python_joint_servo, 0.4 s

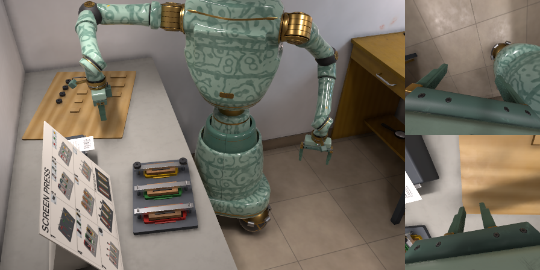R joints 122 75 -124 108 118 -90 119, 443 -415 891, 1 1 -100, -88 -48 -1, 33. L joints -41 27 5 97 43 -55 13, 83 406 527, 1 0 -100, 0 -100 0, 110. Torso joints 267. Base. Camera 1544 232 1744, -77 -18 -61, -23 97 0
right.servo_j([2.129, 1.314, -2.156, 1.890, 2.061, -1.575, 2.079])
right.gripper.move(0.033)
left.servo_j([-0.713, 0.472, 0.090, 1.695, 0.752, -0.952, 0.220])
left.gripper.move(0.110)
torso.move(0.267)
base.move(0.000, 0.000, 0.000)

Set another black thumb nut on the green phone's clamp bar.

right.servo_j([2.161, 1.694, -2.086, 1.961, 2.049, -1.795, 1.565])
left.servo_j([-0.713, 0.472, 0.090, 1.695, 0.752, -0.953, 0.221])
